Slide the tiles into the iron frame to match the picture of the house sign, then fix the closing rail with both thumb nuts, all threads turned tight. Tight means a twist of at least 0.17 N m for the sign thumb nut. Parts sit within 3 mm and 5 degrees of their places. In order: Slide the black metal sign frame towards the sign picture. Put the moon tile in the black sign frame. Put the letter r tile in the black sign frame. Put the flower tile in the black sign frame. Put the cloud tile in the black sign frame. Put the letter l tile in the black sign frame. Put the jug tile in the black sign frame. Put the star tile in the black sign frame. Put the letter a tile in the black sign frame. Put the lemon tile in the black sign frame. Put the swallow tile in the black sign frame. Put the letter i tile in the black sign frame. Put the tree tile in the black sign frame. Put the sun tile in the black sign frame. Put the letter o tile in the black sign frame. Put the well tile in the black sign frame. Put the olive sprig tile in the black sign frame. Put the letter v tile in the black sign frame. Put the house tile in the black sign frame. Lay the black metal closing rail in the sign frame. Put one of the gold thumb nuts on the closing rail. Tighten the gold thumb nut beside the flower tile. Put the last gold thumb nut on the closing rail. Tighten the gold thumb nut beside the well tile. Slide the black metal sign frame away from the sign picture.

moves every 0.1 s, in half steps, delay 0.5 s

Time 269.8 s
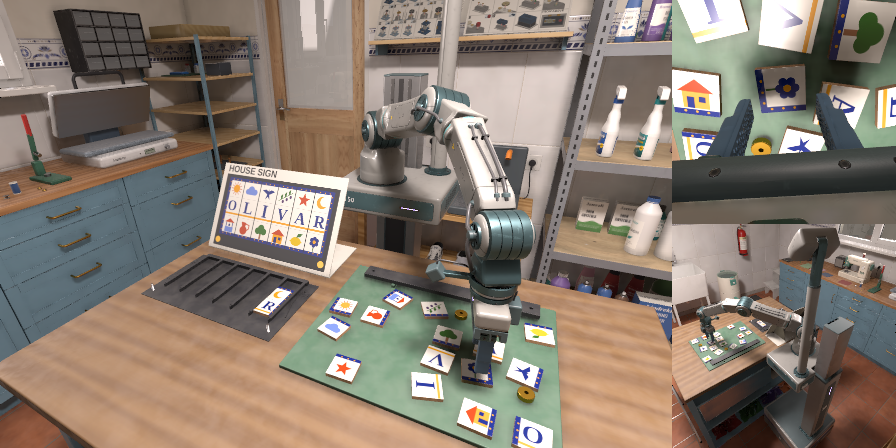C525 R556623365500600500529500596056e554535448

R497510501
R496518500500502500500
R494526500
R496524498
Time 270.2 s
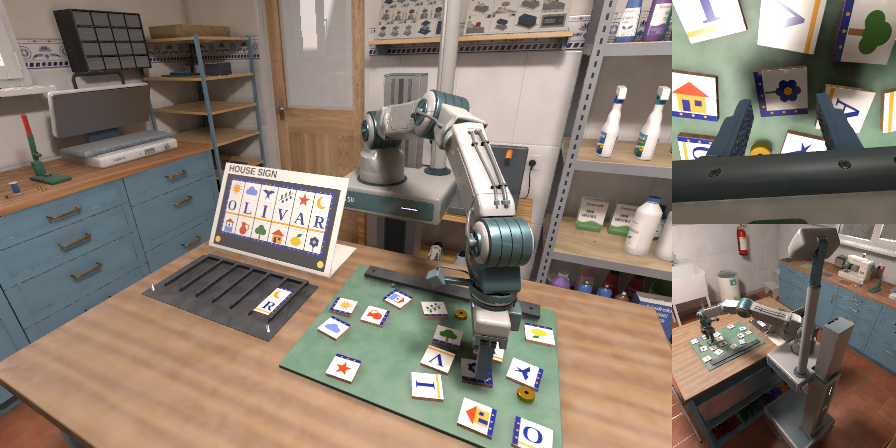C525 R556625365500600500528500596056e554535448

R498522499
R500516500
R500510500
R500504500
hold
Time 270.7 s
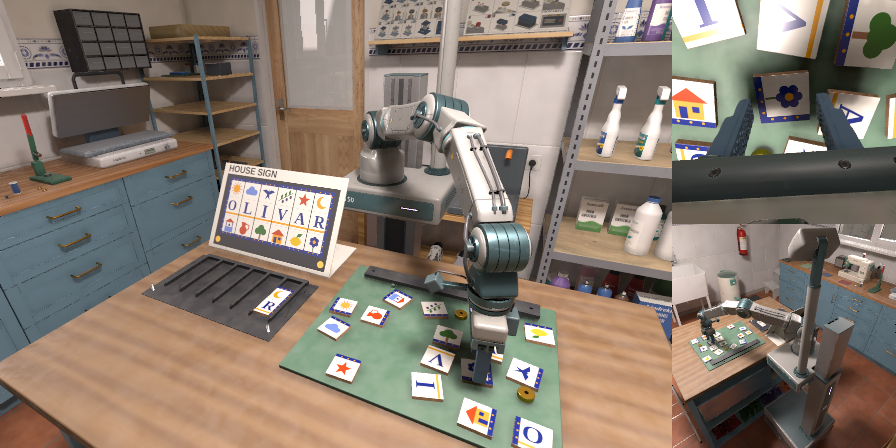C525 R556628365500600500529500596056e554538447

hold
R500500500500500500460
R500500500500500500460
R500500500500500500460
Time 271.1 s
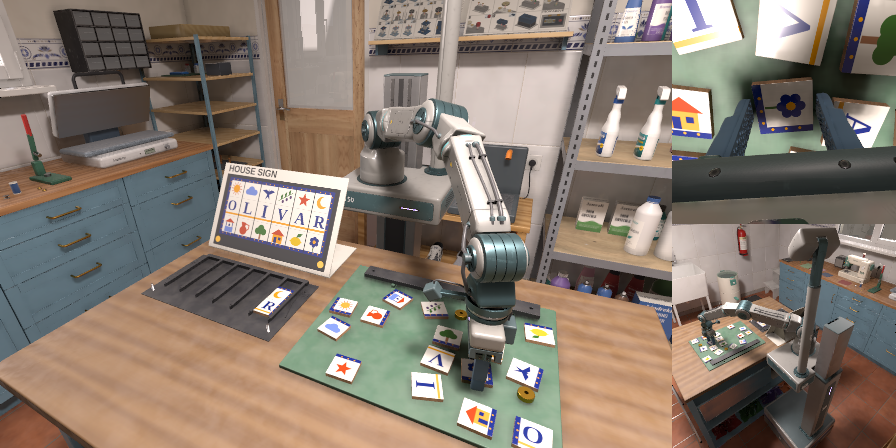C525 R556631365500600500529500596056e554540446

R500498500500500500490
R499498502500500500490
R500498500500500500490
R500500500
hold
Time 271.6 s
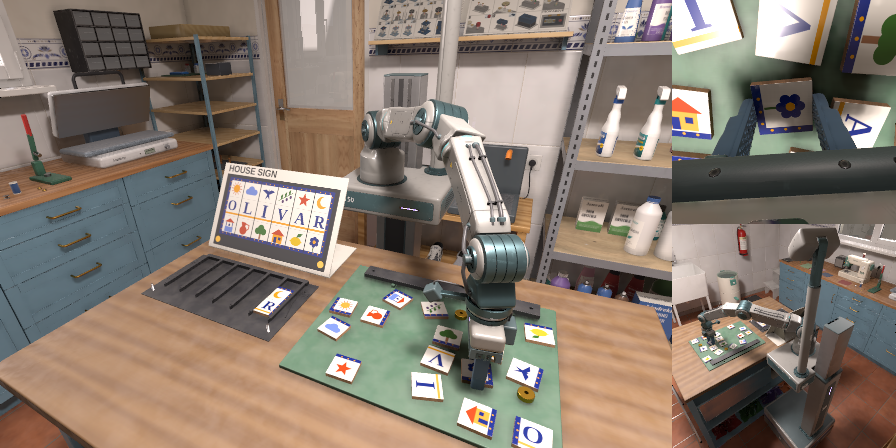C525 R556631365500600500529500596049e554540446

R497490501
R497474501
R492452503
R480438507
R454438516500502500500
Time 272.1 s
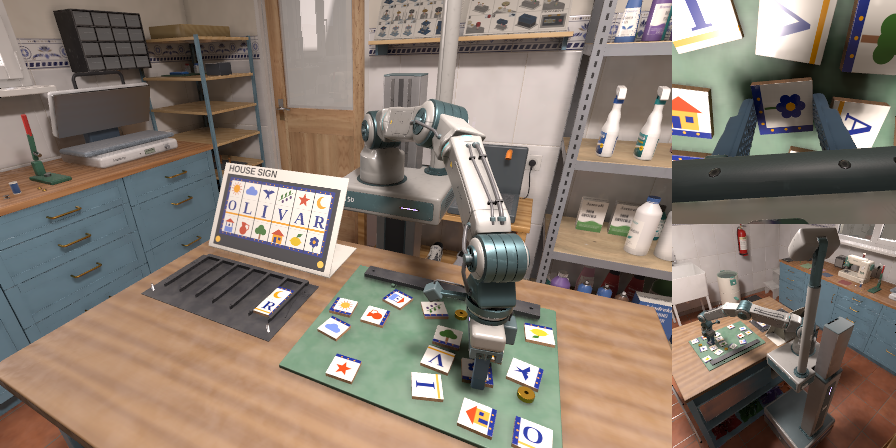C525 R556631365500600500529500596049e554540446

R423460529500504500500
R398482537500506500500
R380494543502506501500
R373498545502506501500
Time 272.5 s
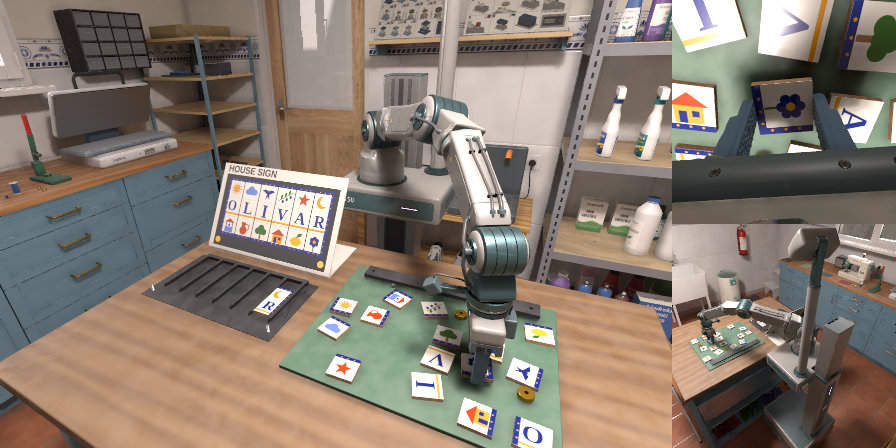C525 R554623365500600500529500596049e553534448

R370498547500506500500
R370498547500506500500
R370498547500506500500
R370500546500506500500
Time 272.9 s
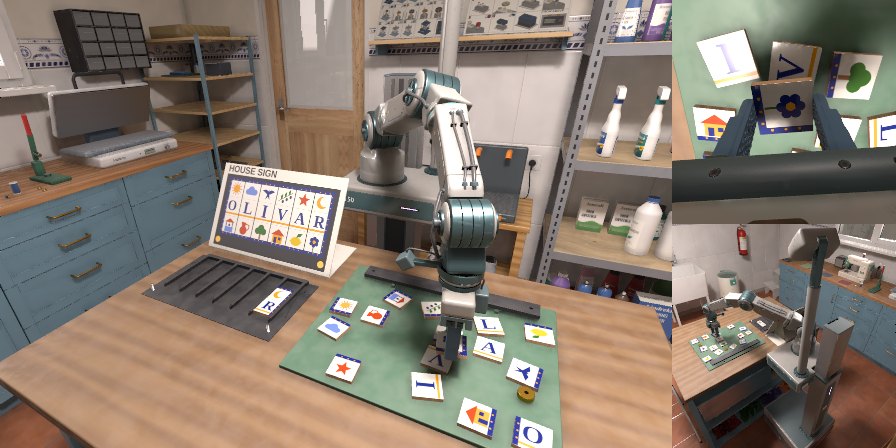C525 R539618371500600499532500595049e545522451

R370500546500506500500
R370500546500506500500
R370500547502506501500
R370500547501508503500
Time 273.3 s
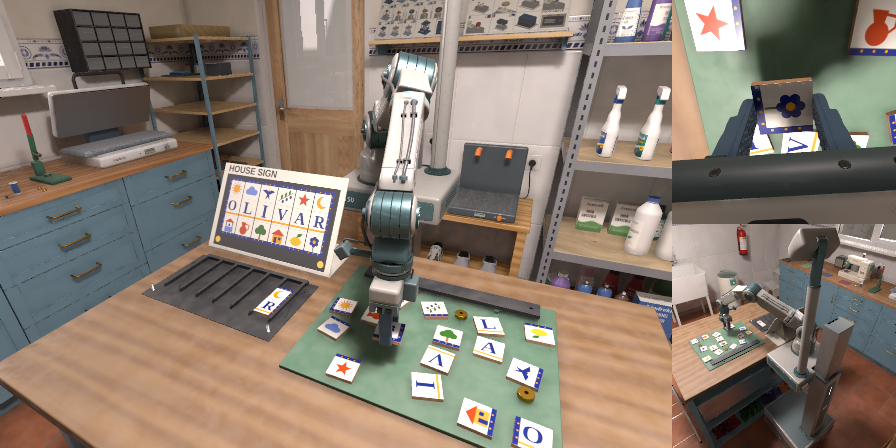C525 R509618381500600500536500593049e533515453

R370500547499506502500
R375500545500506500500
R383500542500506500500
R406512534
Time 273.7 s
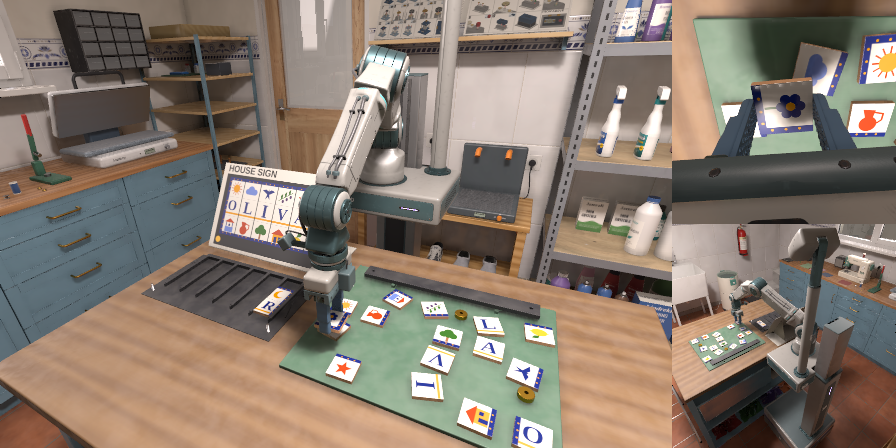C525 R483618390500600500540500592049e519513456

R436530523499504502500
R465544511
R486542503
R497532501
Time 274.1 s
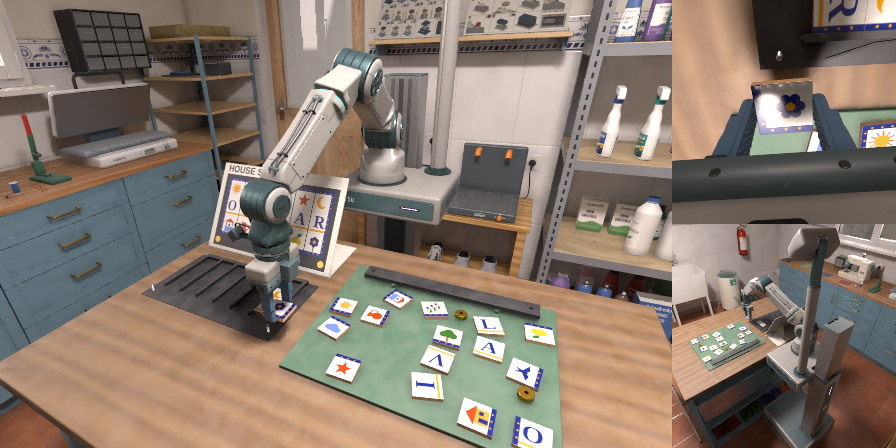C525 R458618399500600500544500590049e505516459

R500520500
R502510501
R500504500
hold
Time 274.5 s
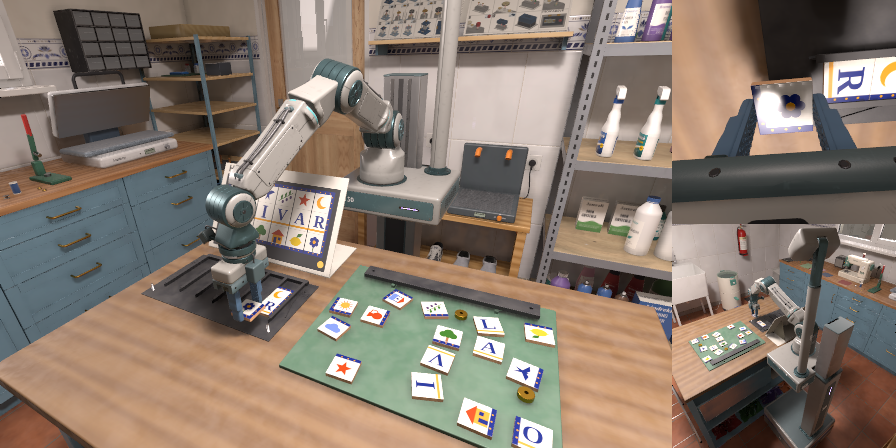C525 R449625402500600500546500589049e498521458

hold
R500508500501500498500
R502518501
R502524501
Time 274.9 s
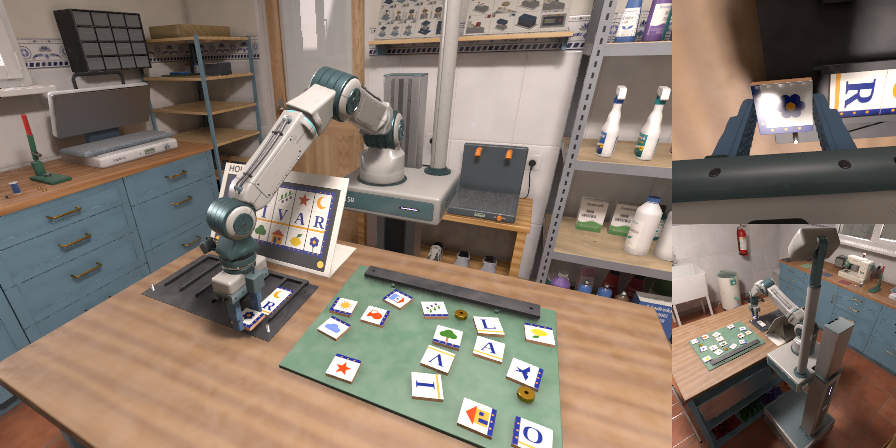C525 R449628402499600500546500589049e498523458

R502524501
R504514506
R508506516
R514500528
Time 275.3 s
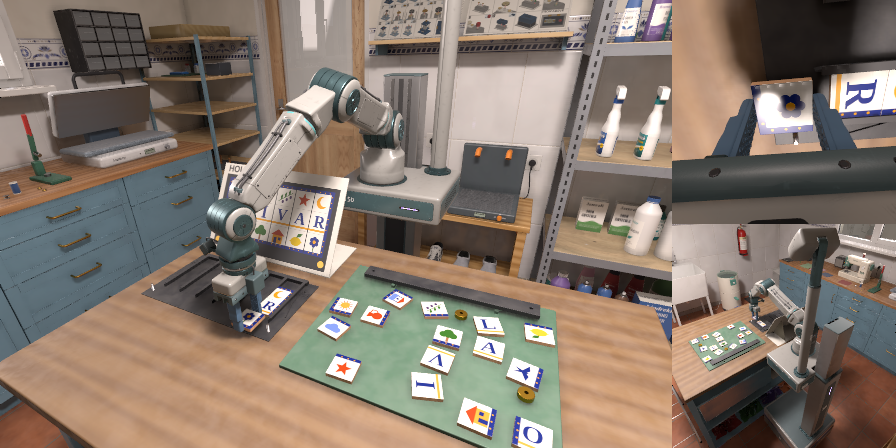C525 R449630402500600500546500589049e498524458

R518500534
R517500533
R516500530
R509500519
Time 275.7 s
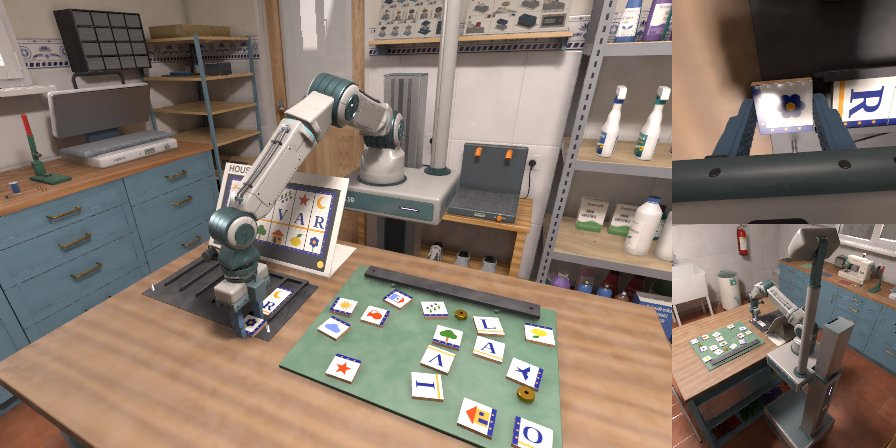C525 R450633403500600500546500589049e498525457

hold
hold
hold
R500500500500500500510
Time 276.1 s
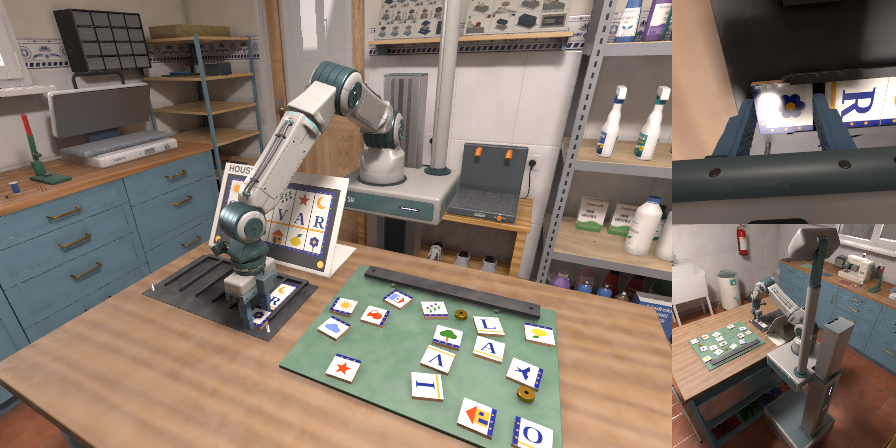C525 R453633410500600500546500589049e499519459

R500500500500500500508
hold
hold
hold
hold
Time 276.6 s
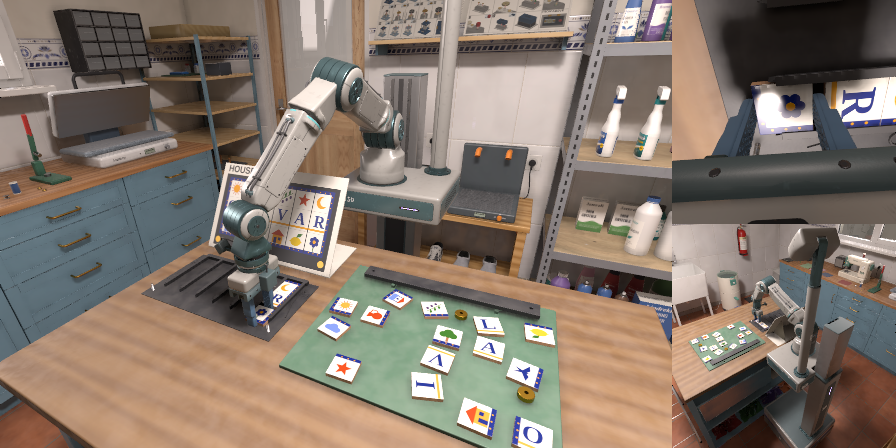C525 R453633410500600500546500589049e499518459

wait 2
R500498500503500497500
R500494500511500494500
R499492502516500492500
R501494503519500491500
R503494508514500493500
R507498514508500497500
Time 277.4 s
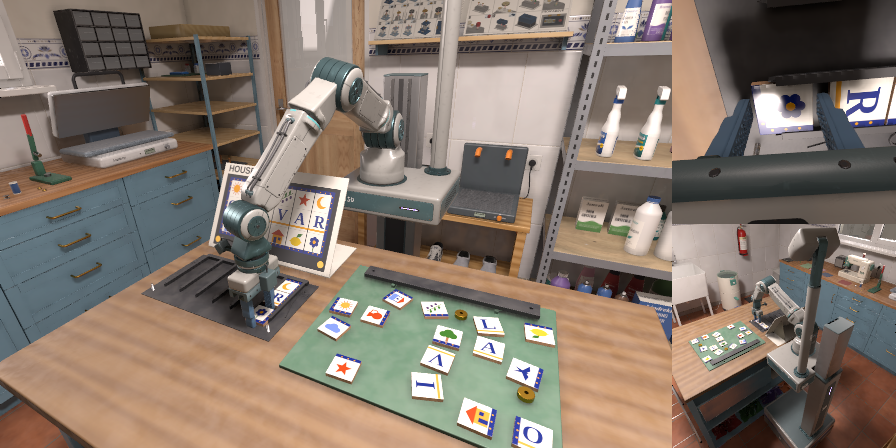C525 R454633410501600501546499589057e499519459

R509498519
R511500520
R507500514
R504500506
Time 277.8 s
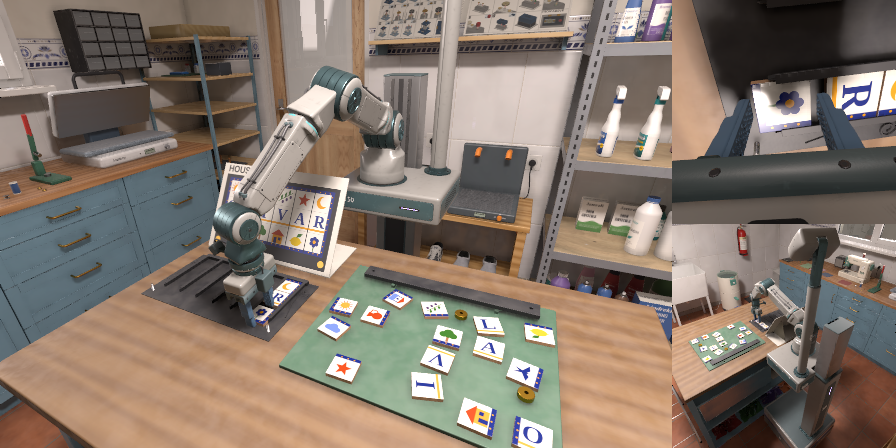C525 R454631411506599512545486588057e498524457

hold
hold
R499486497
R498470495497500501500
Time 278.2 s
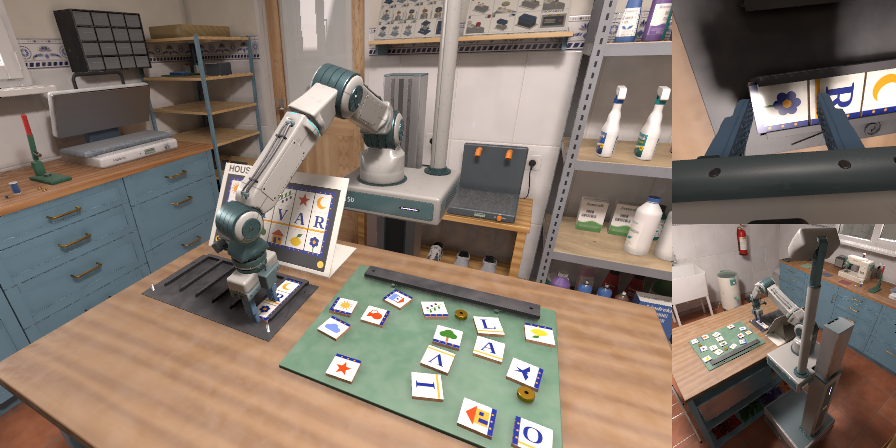C525 R455631414506599513545485588057e500521458

R502450490489502506500
R512440488481502509500
R533446477481506509500
R558462470486510507500
R587482458494514504500
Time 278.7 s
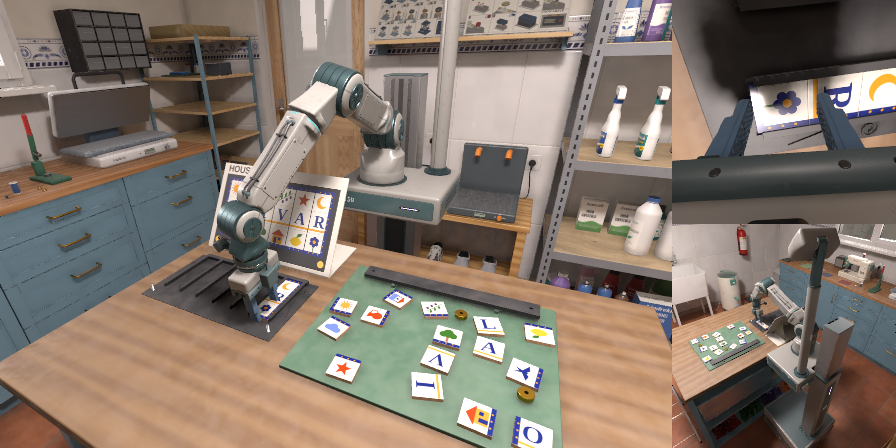C525 R455630414507599513545485588057e500519459

R607492451497516501500
R616498446500516500500
R612502449500516500500
R593512459500514500500
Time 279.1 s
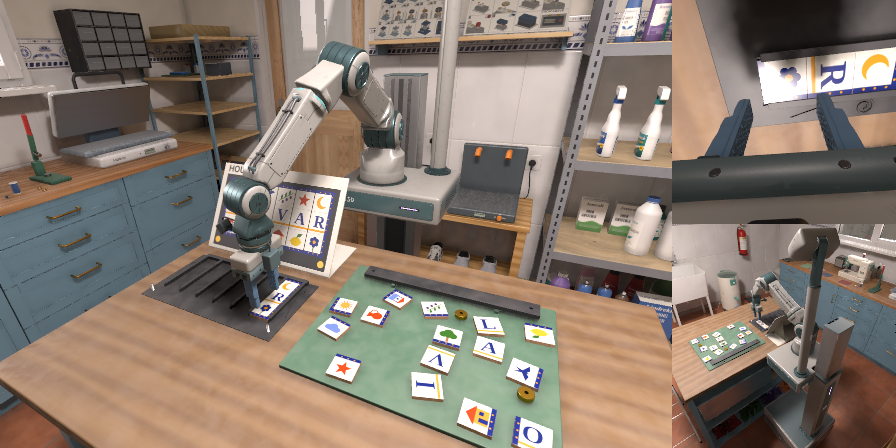C525 R461619410501600501549499587057e507508463

R566520471500512500500
R537526485
R516528492
R506524496
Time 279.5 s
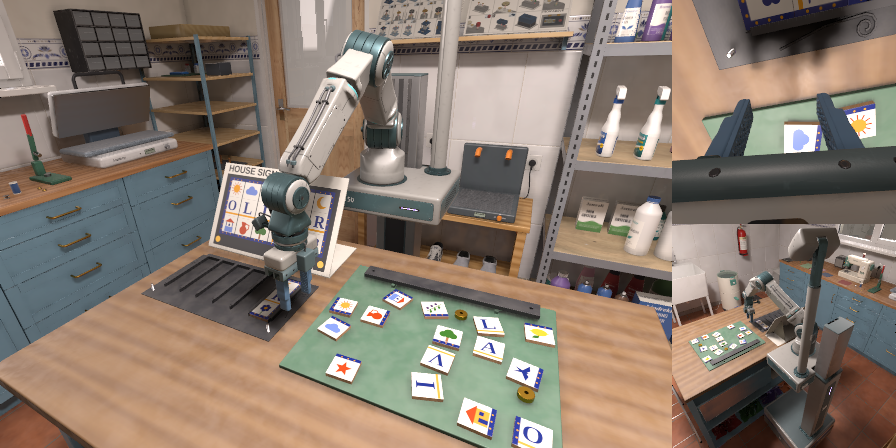C525 R481618401500600500557500582057e521506459

R501514498
hold
R499502502
hold
